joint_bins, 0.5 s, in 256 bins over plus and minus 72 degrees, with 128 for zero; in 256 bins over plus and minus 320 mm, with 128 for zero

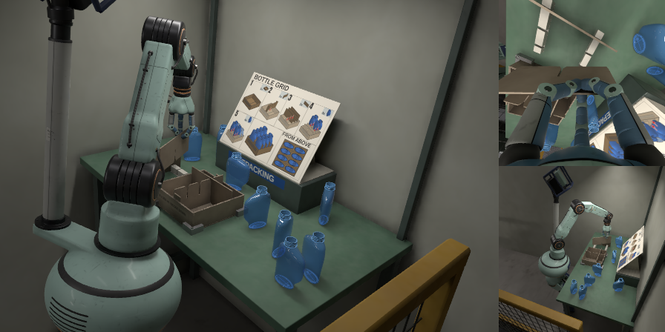R joints -24 21 92 -4 59 49, 464 202 179, 1 0 -100, 92 -39 1, 0, tips 0 -7 145, 5 2 145, -9 5 145. Torso joints 268. Base. Camera -808 -664 805, 82 38 -43, 46 -88 10

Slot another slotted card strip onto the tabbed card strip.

139 102 157 130 124 37 20 128 128 128 128 128 128 128 128 128 128 128 128 128
